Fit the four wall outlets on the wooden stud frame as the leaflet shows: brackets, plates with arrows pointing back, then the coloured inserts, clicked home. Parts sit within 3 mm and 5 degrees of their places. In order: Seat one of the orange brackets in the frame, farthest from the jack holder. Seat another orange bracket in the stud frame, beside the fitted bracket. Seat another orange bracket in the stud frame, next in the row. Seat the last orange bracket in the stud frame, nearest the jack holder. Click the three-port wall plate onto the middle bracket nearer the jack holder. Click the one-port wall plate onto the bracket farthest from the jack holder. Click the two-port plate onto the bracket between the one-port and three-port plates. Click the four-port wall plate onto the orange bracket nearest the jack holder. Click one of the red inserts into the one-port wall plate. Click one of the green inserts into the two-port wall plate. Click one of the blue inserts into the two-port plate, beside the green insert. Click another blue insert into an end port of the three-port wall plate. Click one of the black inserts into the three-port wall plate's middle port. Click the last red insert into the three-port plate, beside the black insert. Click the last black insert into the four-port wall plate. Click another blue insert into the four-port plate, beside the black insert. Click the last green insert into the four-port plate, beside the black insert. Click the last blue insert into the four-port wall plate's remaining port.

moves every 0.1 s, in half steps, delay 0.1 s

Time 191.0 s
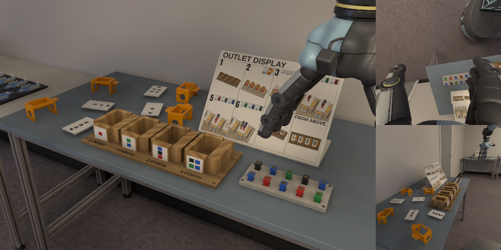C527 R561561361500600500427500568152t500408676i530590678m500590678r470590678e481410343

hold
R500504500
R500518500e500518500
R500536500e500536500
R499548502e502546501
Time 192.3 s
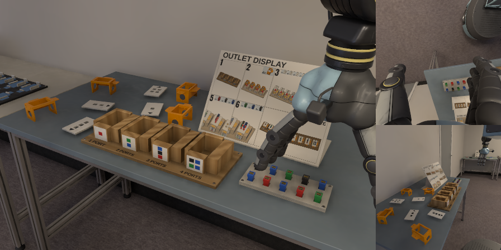C527 R561577361500600500427500568152t500408676i530590678m500590678r470590678e481426343

hold
R491502514
R480506528501498498500
R465514550504498497500
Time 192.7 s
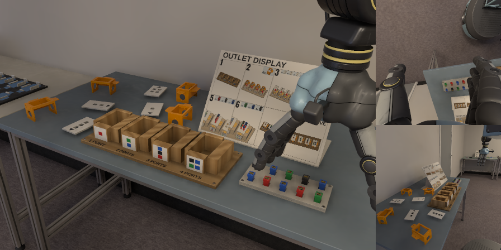C527 R560577362501600500427500568152t500408676i530590678m500590678r470590678e481425344

R451520570504496495500
R442524585504496495500
R435526595506494496500
R432528601506494496500
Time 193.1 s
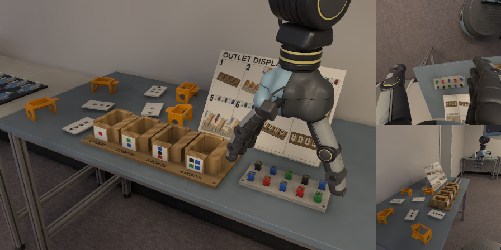C527 R549582378504600503425501566152t500408676i530590678m500590678r470590678e483421348

R432528596506494496500
R435526595507494495500
R436526592506496496500e534484574
R447520574505496498500e526494552
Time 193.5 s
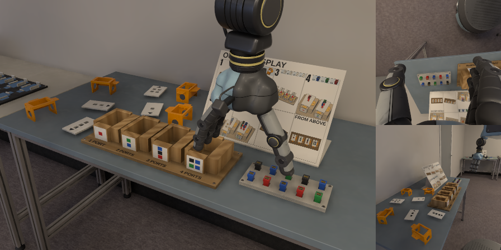C527 R535588399508599508422501563152t500408676i530590678m500590678r470590678e489415363

R460516556505496498500e520502538
R468514544e516504527
R468514544503498499500e509512504
R463516551503498499500e500534458
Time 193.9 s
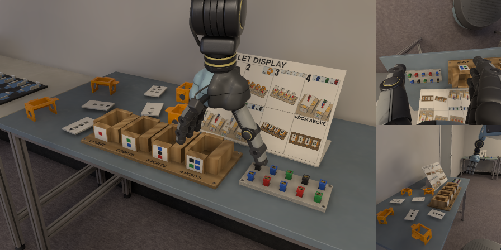C527 R527592412509599511421500561152t500408676i530590678m500590678r470590678e494414374

R456518559504496497500e495554431
R456520565504496495500
R449522580506496496500
R440526593507496494500
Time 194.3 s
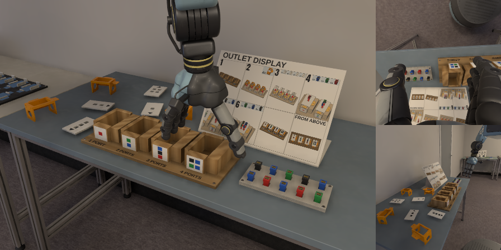C527 R517596425510599514419500559152t500408676i530590678m500590678r470590678e494424363

R434528597507494494500
R432528596509494495500
R433528599509494495500
R432528601509494495500
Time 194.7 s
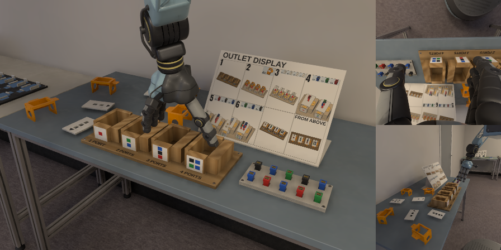C527 R503602446513597519417500556152t500408676i530590678m500590678r470590678e498445357

R430528600507494495500
R429530597506496496500
R436528593506496496500
R442526585506494496500
